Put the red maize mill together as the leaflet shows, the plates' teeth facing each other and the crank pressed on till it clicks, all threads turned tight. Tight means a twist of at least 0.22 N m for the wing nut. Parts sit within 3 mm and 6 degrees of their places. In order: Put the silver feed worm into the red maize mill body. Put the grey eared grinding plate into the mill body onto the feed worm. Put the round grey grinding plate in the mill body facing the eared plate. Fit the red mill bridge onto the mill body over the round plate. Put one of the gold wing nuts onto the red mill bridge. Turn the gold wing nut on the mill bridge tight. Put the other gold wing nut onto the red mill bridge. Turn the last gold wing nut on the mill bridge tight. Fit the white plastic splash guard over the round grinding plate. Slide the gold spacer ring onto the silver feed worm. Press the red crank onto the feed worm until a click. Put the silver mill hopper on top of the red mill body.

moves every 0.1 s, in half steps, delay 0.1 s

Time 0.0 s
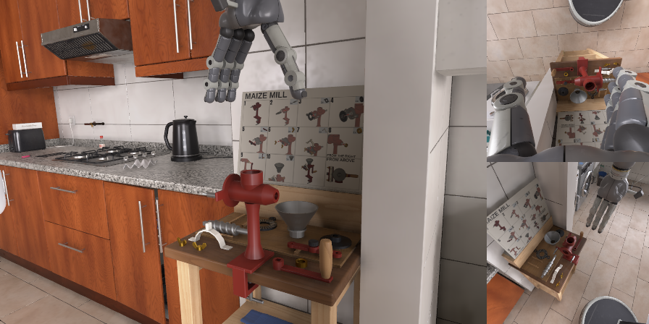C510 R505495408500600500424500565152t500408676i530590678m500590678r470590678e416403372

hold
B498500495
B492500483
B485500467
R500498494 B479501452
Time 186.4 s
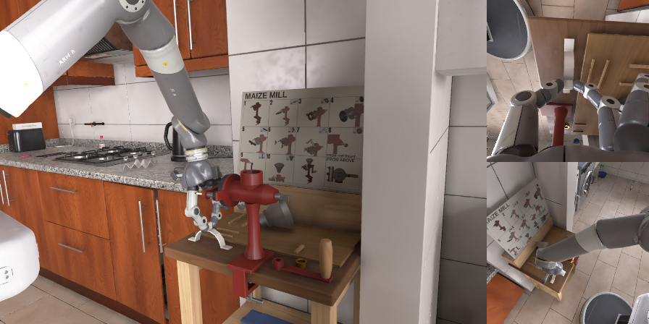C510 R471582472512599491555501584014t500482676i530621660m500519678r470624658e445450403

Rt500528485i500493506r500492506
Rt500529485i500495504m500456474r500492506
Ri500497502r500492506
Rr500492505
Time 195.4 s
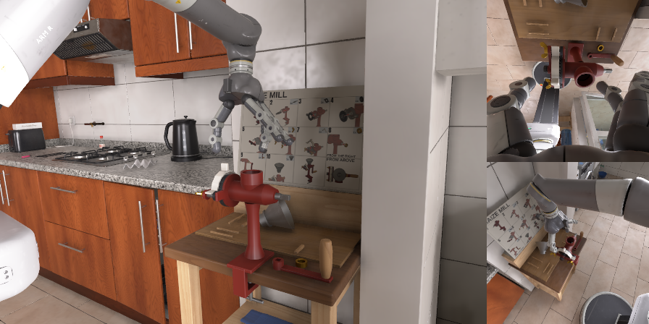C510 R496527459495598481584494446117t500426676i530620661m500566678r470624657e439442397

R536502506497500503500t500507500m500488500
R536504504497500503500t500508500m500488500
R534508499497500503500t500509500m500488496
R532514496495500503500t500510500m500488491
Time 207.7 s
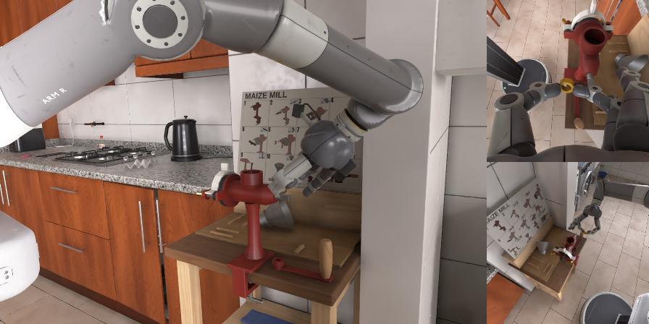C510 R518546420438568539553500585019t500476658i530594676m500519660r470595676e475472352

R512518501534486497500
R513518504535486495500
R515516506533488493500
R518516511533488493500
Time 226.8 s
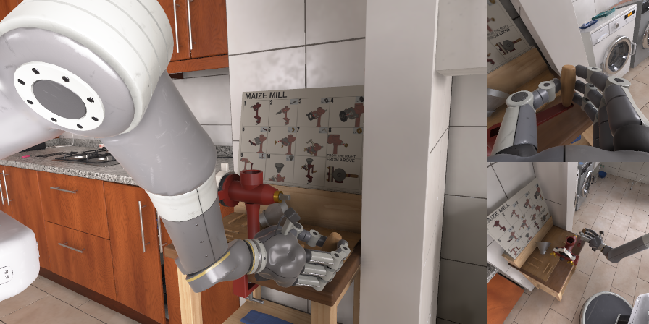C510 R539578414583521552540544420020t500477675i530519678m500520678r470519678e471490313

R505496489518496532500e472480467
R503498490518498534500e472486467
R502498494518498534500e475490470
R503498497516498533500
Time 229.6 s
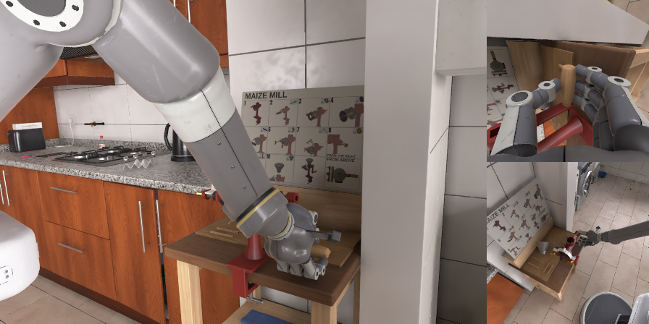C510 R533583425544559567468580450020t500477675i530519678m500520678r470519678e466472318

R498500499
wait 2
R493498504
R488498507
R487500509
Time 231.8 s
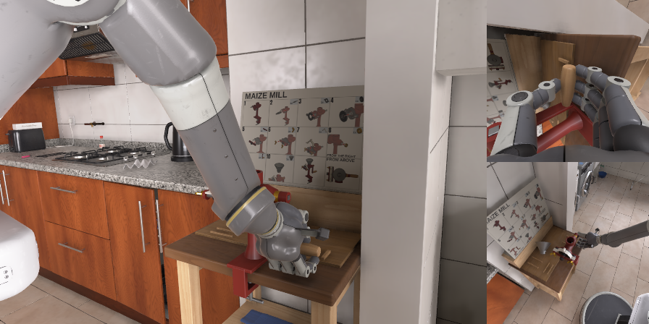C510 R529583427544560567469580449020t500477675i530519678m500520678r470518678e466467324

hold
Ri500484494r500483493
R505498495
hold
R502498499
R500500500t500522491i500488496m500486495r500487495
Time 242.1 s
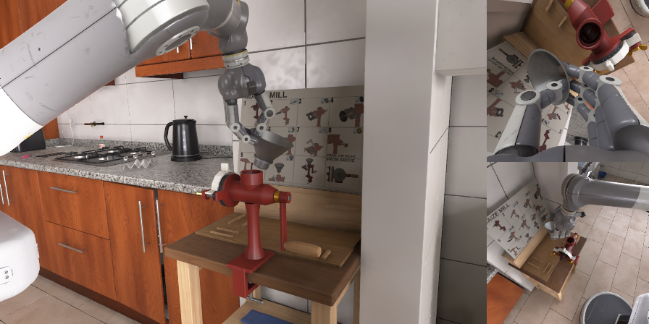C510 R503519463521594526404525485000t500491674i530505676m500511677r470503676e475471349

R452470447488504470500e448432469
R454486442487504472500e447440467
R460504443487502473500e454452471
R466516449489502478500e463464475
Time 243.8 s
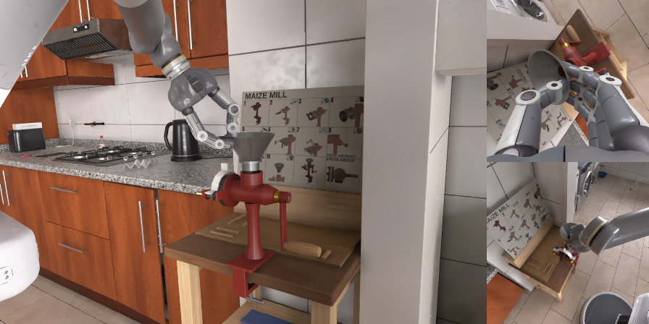C510 R489521443554583512419555482000t500491674i530505676m500511677r470503676e458452337

R498522499e510508503
R498518499e510508503
R500514500e505506504
R500508500
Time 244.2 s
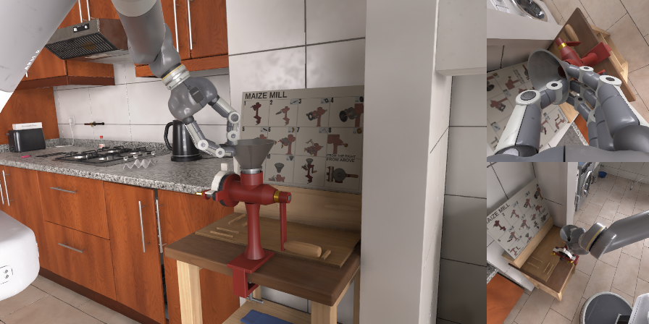C510 R489526443555583513419556481000t500491674i530505676m500511677r470503676e460453338

R500504500
R501502498
hold
hold
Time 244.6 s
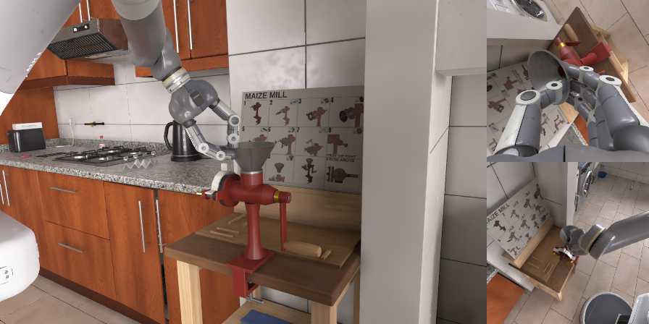C510 R489527444555583513420556481000t500491674i530505676m500511677r470503676e460454338

R500500500
hold
R500498500
Rt500519491i500492497m500486494r500490496
Rt500506497i500497499m500495498r500497499
Rt500499500i500501500m500501500r500501500
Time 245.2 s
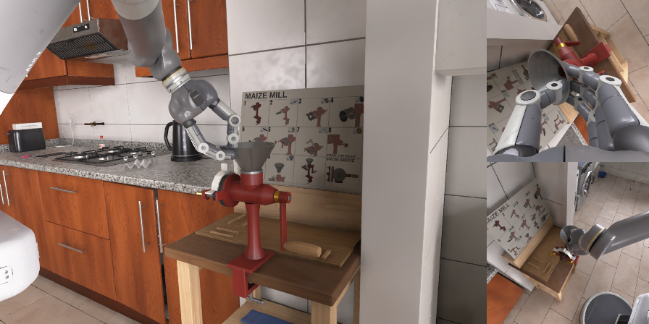C510 R489527443555583513420556481000t500491674i530505676m500511677r470503676e460454338

Rt500498500i500502500m500502500r500502500
Rt500497500i500503500m500503500r500503500
Rt500496500i500504500m500504500r500504500
Rt500490500i500512500m500508500r500513500
Rt500492500i500511501m500506500r500512501
Rt500494501m500503500r500510501
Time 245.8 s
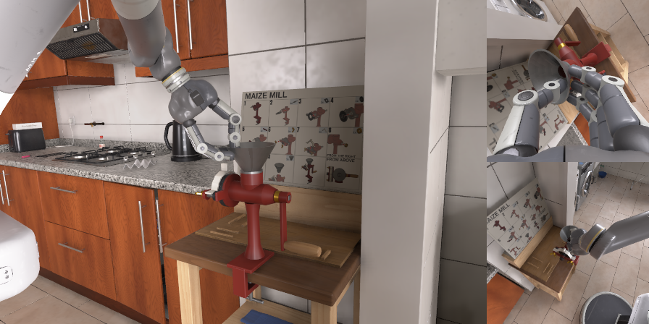C510 R489527443555583513420556481006t500486675i530509677m500515678r470507677e460454338

Rt500497501
R498498499t500494501i500505501m500503501r500506501
R494490498m500504500
R487480496i500504500r500505500
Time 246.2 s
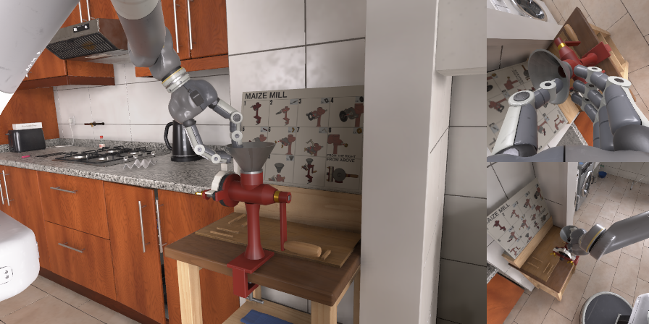C510 R489527443555583513420556481018t500479676i530519678m500520678r470519678e460454338

R476464496t500495500i500505500m500505500r500505500e481482495
R467452493m500503500e475476493
R459438491t500494500i500506500m500506500r500506500e463468490
R453428489t500496500i500504500m500503500r500503500e458466488
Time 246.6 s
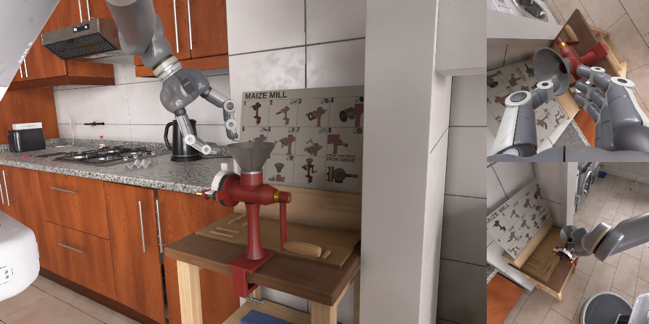C510 R485521443555582513420557481028t500474676i530524678m500525678r470524678e456450336

R453430489t500494500i500506500m500506500r500506500e459470491
R459440491t500495500e466474495
R476464496r500504500e480484499
Ri500502500m500502500e493494502
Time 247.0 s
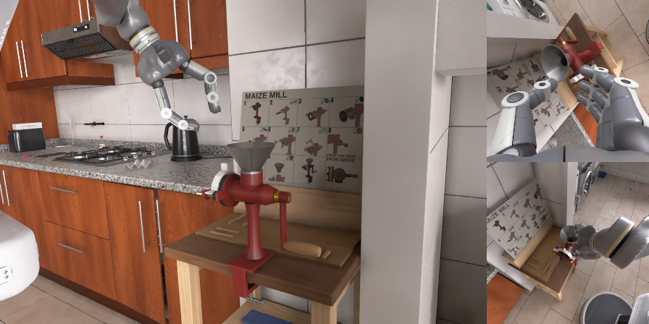C510 R474505440555582513420557481040t500467676i530531678m500531678r470531678e448443333

hold
hold
hold
hold
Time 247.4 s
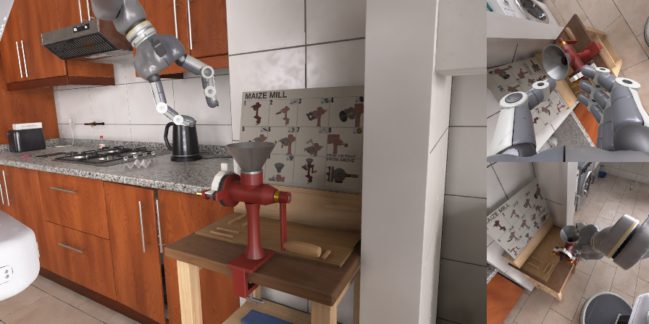C510 R473503440555583513420556481044t500465676i530533678m500532678r470532678e447443333

hold
hold
hold
hold
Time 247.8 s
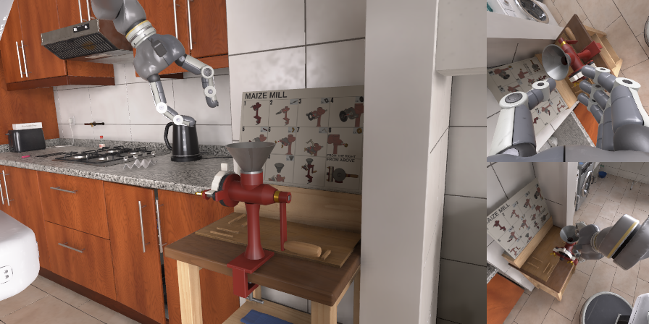C510 R473503440555583513420556481044t500465676i530533678m500532678r470532678e447443333

hold
hold
hold
hold
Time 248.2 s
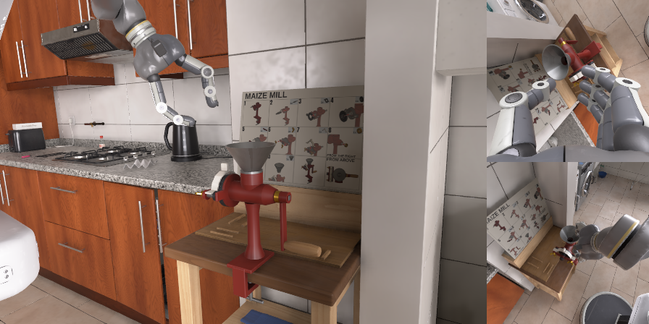C510 R473503440555583513420556481044t500465676i530533678m500532678r470532678e447443333

done
